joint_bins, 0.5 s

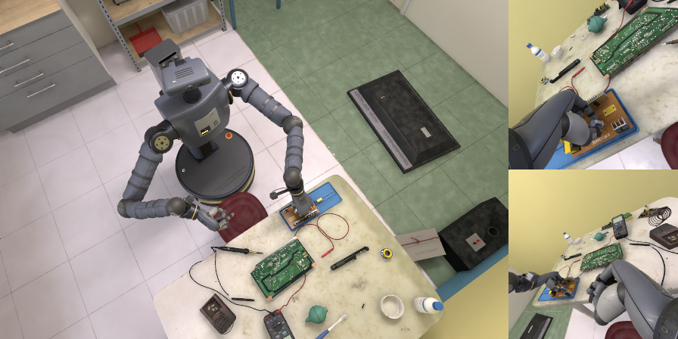R joints 35 61 -15 124 70 -56 88, 531 -195 914, 24 88 -42, 95 -29 -8, 0, tips 21 44 80, 18 48 125, 6 44 75, -10 40 66, -22 39 60. L joints 77 14 -59 70 47 -85 39, 680 47 794, -8 -1 -100, -99 14 7, 4, tips 16 -32 124, 17 -57 125, 7 -45 63, -10 -42 56, -22 -42 51. Torso joints 452. Base. Camera 847 -287 2137, -31 22 -93, 65 76 -4

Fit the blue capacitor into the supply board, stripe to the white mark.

128 128 129 129 128 128 128 0 128 128 128 128 128 128 128 128 128 128 128 128 128 128 128 130 128 129 128 129 125 128 28 127 142 131 126 114 132 128 128 128 128 128 128 128 128 128 128 128 128 128
